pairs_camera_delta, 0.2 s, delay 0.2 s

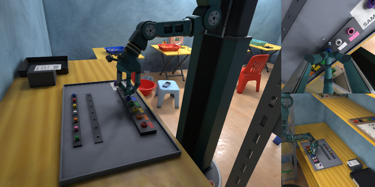R -49 -9 735, -5 88 47, 83 -22 50, 0, tips 0 -8 153, 7 4 153, -6 4 153. Base. Camera 394, 5 -89 -46

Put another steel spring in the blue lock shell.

position x=-10 y=-12 z=+4 rotation rx=+0.6 ry=-12.2 rz=-6.4 grip=+14 thumb thumb_x=+0 thumb_y=-9 thumb_z=-1 index index_x=+7 index_y=+4 index_z=-1 middle middle_x=-8 middle_y=+4 middle_z=-1 | base forward=+0 left=+0 turn_left=+0.0
